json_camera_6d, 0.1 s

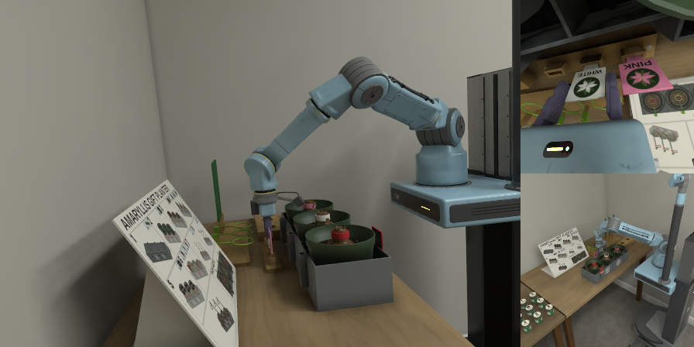R 24 167 970, 9 99 12, 7 11 -99, 58. Base. Camera 369, -9 -99 -12
{"arm": {"position": [0.024, 0.167, 0.970], "rotation": [0.993, -0.102, 0.058, 0.070, 0.114, -0.991], "gripper": 0.058}, "base": [0.000, 0.000, 0.000]}

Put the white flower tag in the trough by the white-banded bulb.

{"arm": {"position": [0.024, 0.167, 0.970], "rotation": [0.993, -0.102, 0.058, 0.069, 0.114, -0.991], "gripper": 0.046}, "base": [0.000, 0.000, 0.000]}
